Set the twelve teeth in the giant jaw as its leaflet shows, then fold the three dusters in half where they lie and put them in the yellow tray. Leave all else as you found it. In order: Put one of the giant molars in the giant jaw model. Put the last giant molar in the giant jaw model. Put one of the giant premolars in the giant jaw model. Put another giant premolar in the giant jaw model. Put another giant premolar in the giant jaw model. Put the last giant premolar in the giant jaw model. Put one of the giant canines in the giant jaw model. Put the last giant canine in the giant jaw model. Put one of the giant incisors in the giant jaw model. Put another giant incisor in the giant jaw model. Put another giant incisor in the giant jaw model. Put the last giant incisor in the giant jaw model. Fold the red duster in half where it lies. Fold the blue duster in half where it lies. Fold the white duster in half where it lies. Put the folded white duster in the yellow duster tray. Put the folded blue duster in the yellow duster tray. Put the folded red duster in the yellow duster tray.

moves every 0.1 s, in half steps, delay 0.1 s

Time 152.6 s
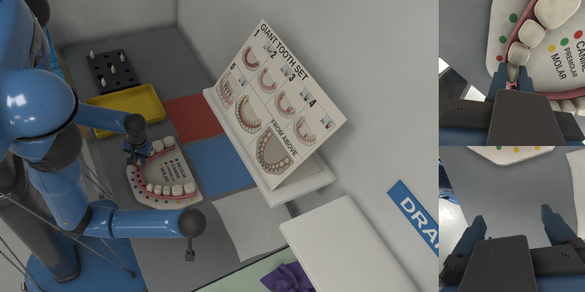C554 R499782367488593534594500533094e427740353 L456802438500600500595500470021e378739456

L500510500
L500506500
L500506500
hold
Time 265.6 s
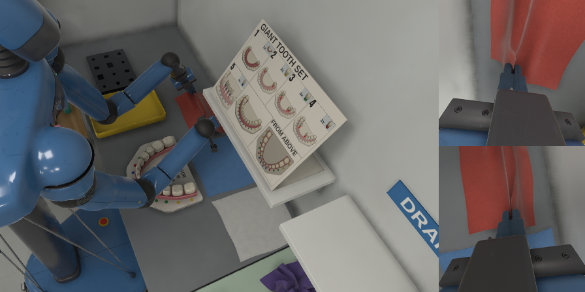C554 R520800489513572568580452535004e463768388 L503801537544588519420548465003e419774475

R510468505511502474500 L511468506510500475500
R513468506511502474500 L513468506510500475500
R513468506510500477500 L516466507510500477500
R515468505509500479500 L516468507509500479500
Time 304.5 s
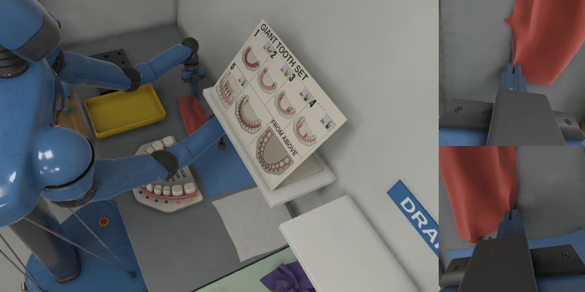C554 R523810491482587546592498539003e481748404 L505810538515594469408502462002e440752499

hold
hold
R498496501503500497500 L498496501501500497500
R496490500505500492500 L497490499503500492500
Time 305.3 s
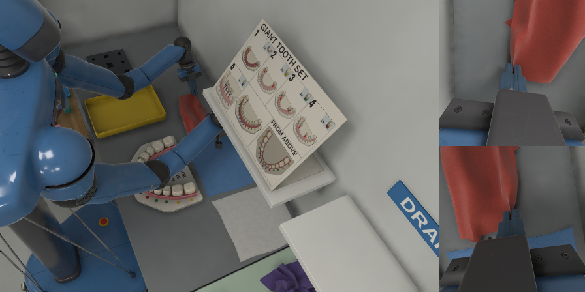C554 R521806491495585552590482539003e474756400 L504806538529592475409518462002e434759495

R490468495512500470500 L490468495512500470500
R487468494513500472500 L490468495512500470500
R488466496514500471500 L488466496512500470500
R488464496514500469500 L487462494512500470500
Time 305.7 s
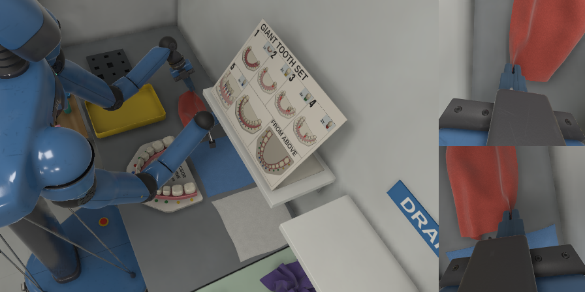C554 R519799490513579560584459536003e465765392 L501798537550585484416542465002e424767488

R487462494512500470500 L487460494512500470500
R484460493513500472500 L486460492511500472500
R483456494511500474500 L484458493511500472500
R483454494511500474500 L484456493511500474500
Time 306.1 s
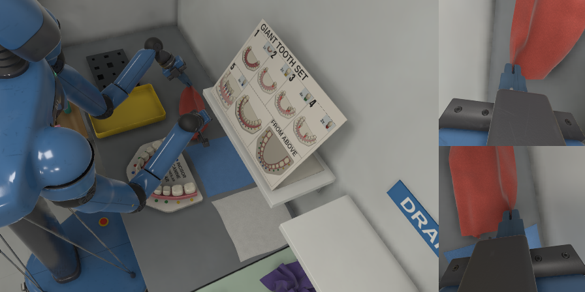C554 R516790488530568567572437531003e457771385 L498789536567573491428563470002e415773481

R483452494511500474500 L482452492510500475500
R479450491510500477500 L479448491508500477500
R477446492509500479500 L477446492508500477500
R480444493509500479500 L480446493508500477500
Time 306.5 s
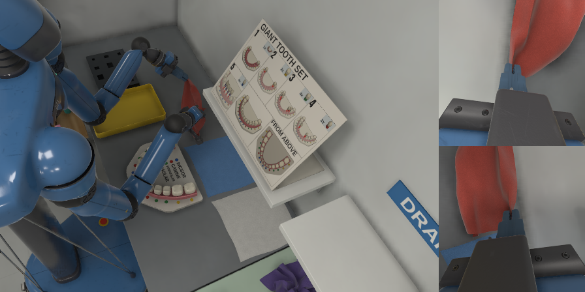C554 R512779486542555572559423525003e451775380 L494778534580560497441577475002e409776475

R482446492509502479500 L483446494509500479500
R484446493507502480500 L484444493508500482500
R487444494508500482500 L487444494508500482500
R488444496508498482500 L490444495507502480500
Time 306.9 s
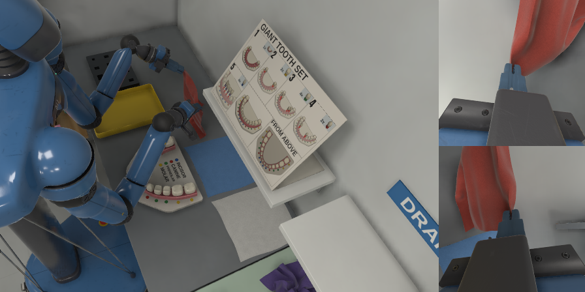C554 R508766485550543575546413519003e447776377 L490766532588547501454587481002e405778472

R488446496506500483500 L490446495506502483500
R490450497507500484500 L490450495505500485500
R493462498505500490500 L492462497504500488500
R497476497503500492500 L497476499503500492500
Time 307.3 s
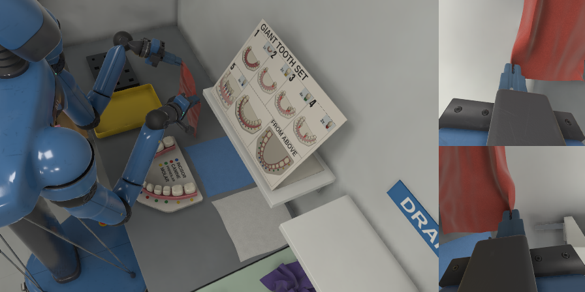C554 R505755484554533577535408515003e445777376 L487754531593536502465592485002e403778471

L500488500
R500498500
hold
hold
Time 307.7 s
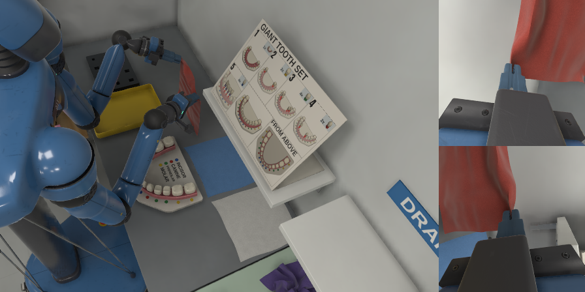C554 R505753484555531578533407514003e445777376 L487752531594534503467593486002e403778471

hold
hold
hold
hold
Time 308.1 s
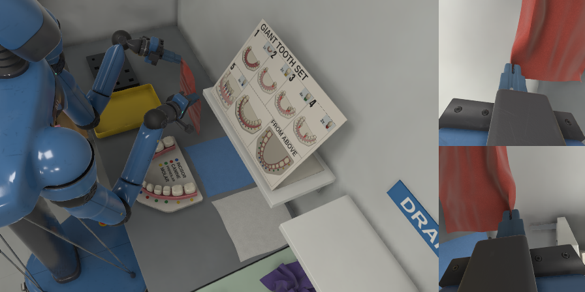C554 R505753484555531578533407514003e445777376 L487752531594534502467593486002e403778471

hold
hold
hold
hold
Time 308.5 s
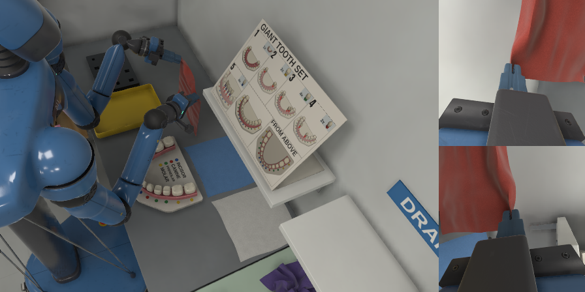C554 R505753484555531578533407514003e445777376 L487752531594534502467593486002e403778471

hold
hold
hold
hold
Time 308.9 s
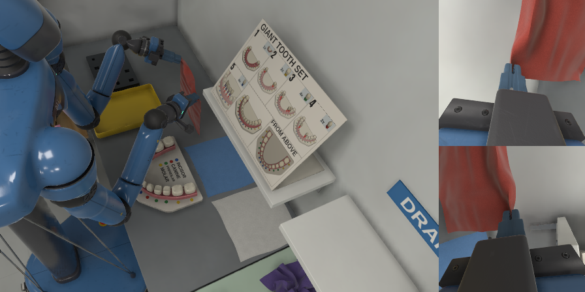C554 R505753484555531578533407514003e445777376 L487752531594534502467593486002e403778471

hold
hold
hold
hold
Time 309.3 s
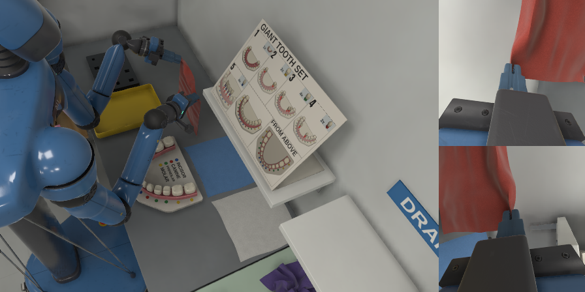C554 R505753484555531578533407514003e445777376 L487752531594534502467593486002e403778471

hold
hold
hold
hold
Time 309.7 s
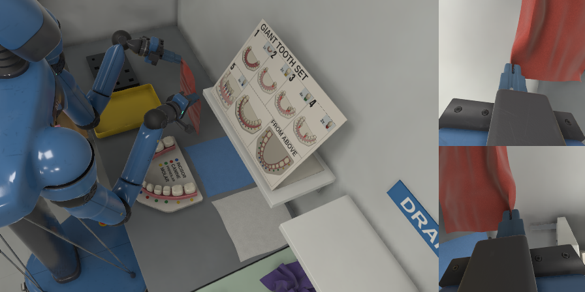C554 R505753484555531578533407514003e445777376 L487752531594534502467593486002e403778471

hold
hold
hold
hold
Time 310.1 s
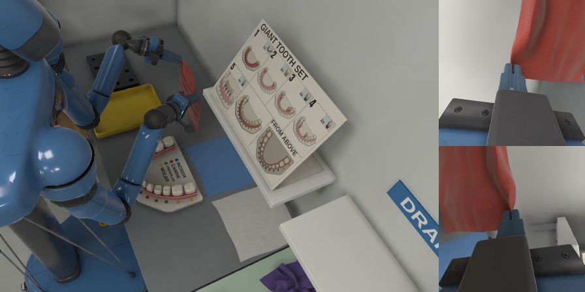C554 R505753484555531578533407514003e445777376 L487752531594534502467593486002e403778471

hold
hold
hold
hold
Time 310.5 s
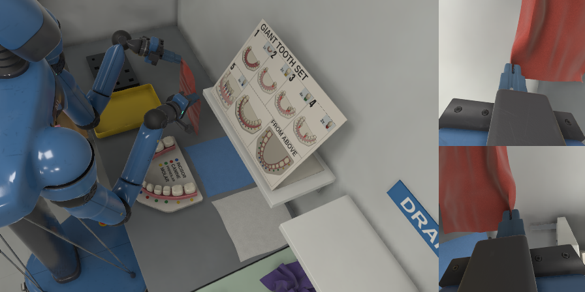C554 R505753484555531578533407514003e445777376 L487752531594534502467593486002e403778471

hold
hold
hold
R500500500502500495500 L500500500502500495500
R503504501505500490500 L500502500505500490500
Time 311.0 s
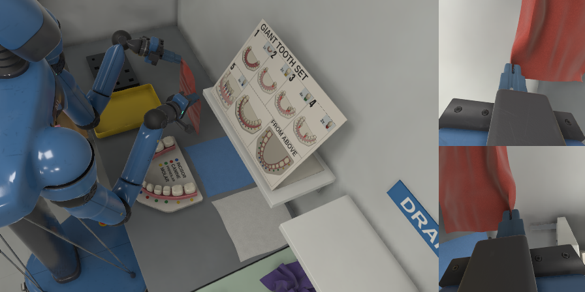C554 R505753484555531578533407514003e445777376 L487752531594534502467593486002e403778471

R507508502508500482500 L505506502507500480500
R512508504511500474500 L512508504511500474500
R517510506511500472500 L517510506511500472500
R520510507511500474500 L523510508511500472500
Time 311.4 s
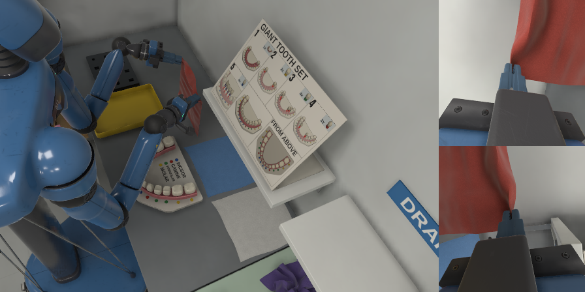C554 R507754485558519579520402508003e443778372 L489753532598520504480598492002e401779466

R528510511511500474500 L528510513511500474500
R536510514510500477500 L536508514508500477500
R543506517507500484500 L543506516507498484500
R548504518503500492500 L546506519503498492500
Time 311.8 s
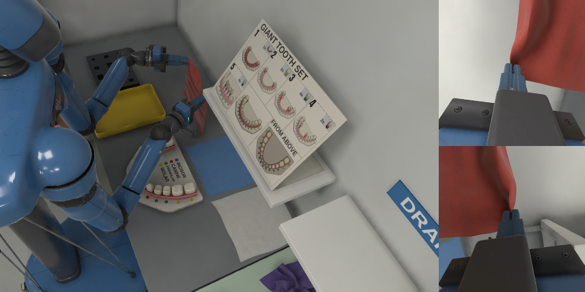C554 R513757487560501580501400500003e444778371 L495756535600501504499600500002e401779465

R548502518 L548504518501500497500
R543506516 L543504517
R523514508497500508500 L521514511497500508500
R500526500492500518500 L500526500492500518500
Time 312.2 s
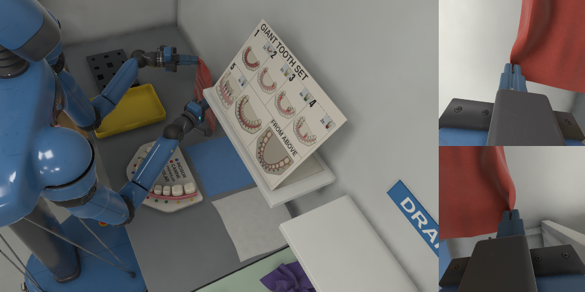C554 R523758491560497580497400499003e449776377 L506757539600497505503600501002e405778471

R483530494490500525500 L484530491490500525500
R474530489487500528500 L474530489489500528500
R470528488487500528500 L470530488488500530500
R468528489487500528500 L470530488488500530500
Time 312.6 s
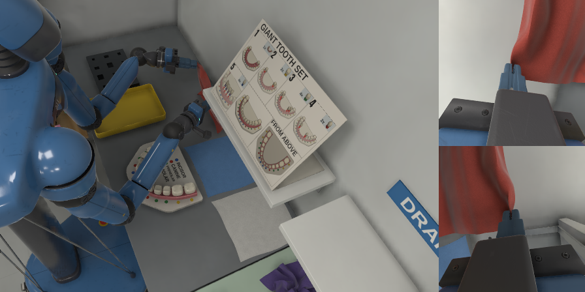C554 R521764490559514579515401506003e448776376 L503763538599514504486599494002e405778470

R470530488487500528500 L470530488487498528500
R470532488487500528500 L470530488487498528500
R470530488489500528500 L470530488487500528500
R472530487489500526500 L470530488489502528500
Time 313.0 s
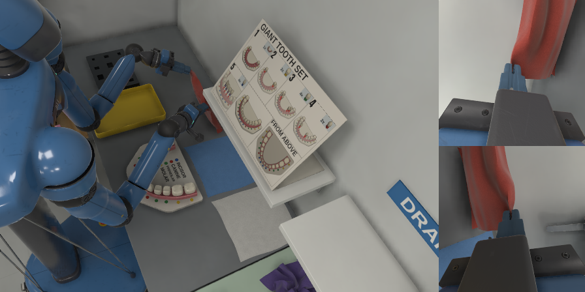C554 R514771488554534577536408515003e447777375 L496770535593536503464592485002e404778469

R472530487489500526500 L470530488490502525500
R470530488490500525500 L470530488490500525500
R470530488491500521500 L470532488492500523500
R470530488491500521500 L469530486493500520500
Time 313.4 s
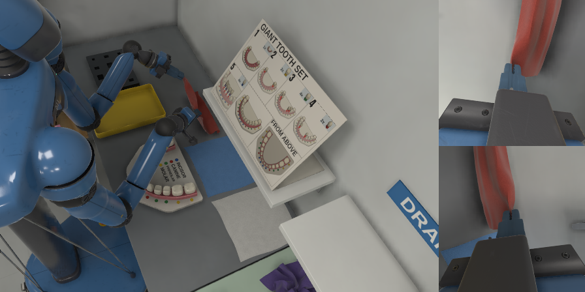C554 R507778485546550574553418522003e446777375 L489777532584554499447582477002e404778470

R470530488492500518500 L469530486492500518500
R470528488491500516500 L472530487492502518500
R470528488492500518500 L472530487492502518500
R472526489494500517500 L472526489493500516500
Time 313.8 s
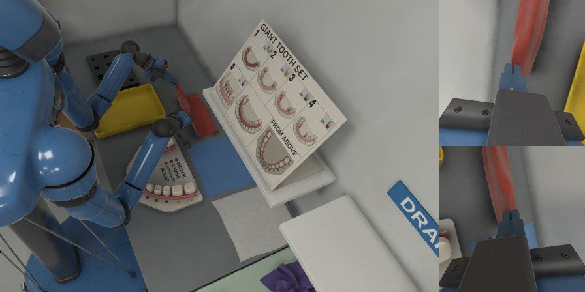C554 R500785482538560570564428527003e445777374 L483784529575566495436572473002e403778469

R481520490494500513500 L480520493494500513500
R489512494495500510500 L487512494495500510500
R495506498 L495506498
hold
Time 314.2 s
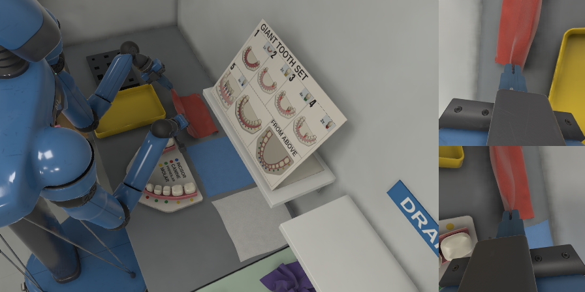C554 R496789480531567567572437530003e445777373 L478789528568572492429564470002e403778469

hold
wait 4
L499498498
hold
hold
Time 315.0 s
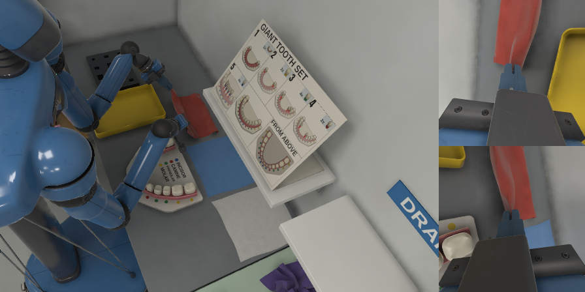C554 R496790480531567567572437530003e445777373 L478789527568573491429563470002e403778469

hold
R496500500 L496500500
R492500497 L493500498
R487502494 L487500494
R482502492501500497500 L482500492
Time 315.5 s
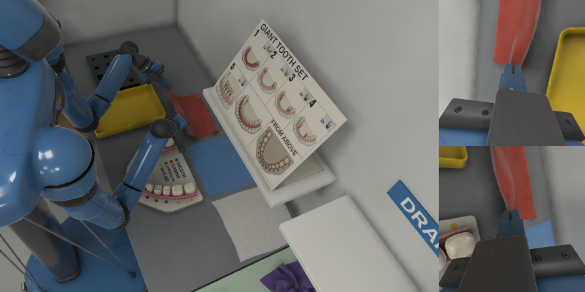C554 R495790480531567567572437530003e444778373 L477789527568573491429563470002e402779468

R479500491 L479502491501500497500
R479500491 L479502491
R479500491501500497500 L477502492501500497500
R480502493 L477500492501500497500
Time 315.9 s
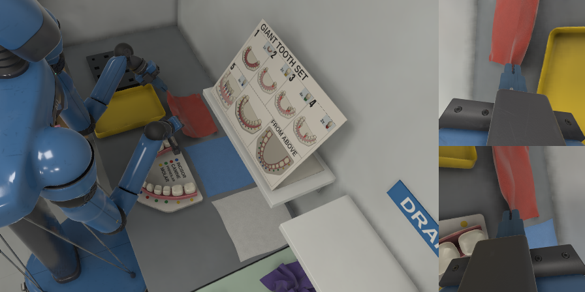C554 R490790478532566567571436530003e442778370 L472789525569572492430564470002e400779465

R478502493501498497500 L480500493501500497500
R480500493502500495500 L482500492501500497500
R486500492 L487500494501500497500
R490500495 L492500495
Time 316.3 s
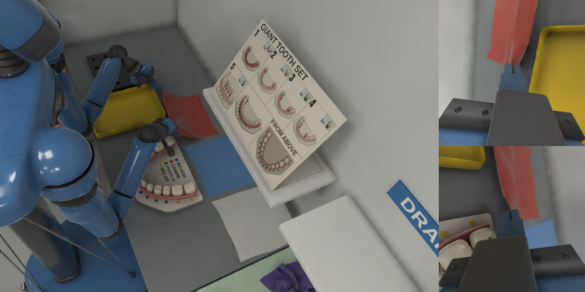C554 R486790476534565568569433529003e440779366 L468789524571570493431566471002e397780461

hold
L498500501
hold
hold
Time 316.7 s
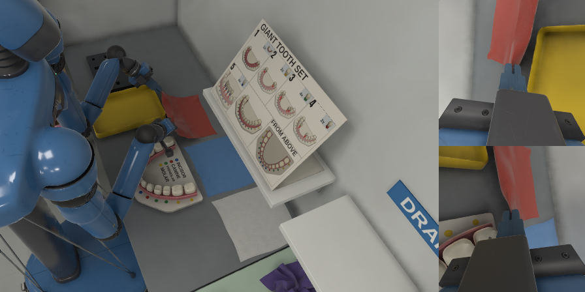C554 R485790476534565568569433529003e439779365 L467790523571570493431567471002e397780460

hold
R505498502 L505498502
R513498506 L513498506
R523498508499500503500 L523498508499500503500
R532498511498500505500 L532498511500500504500
